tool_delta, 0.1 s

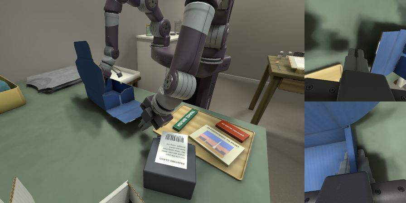R -294 353 686, -36 80 -47, -65 15 75, 13. L -22 339 394, -42 86 30, -56 -50 66, 5. Base. Camera 379, 1 52 86, 100 -2 0

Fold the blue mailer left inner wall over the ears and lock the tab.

R500502502500501500493 L499501501500500500503 B500500500
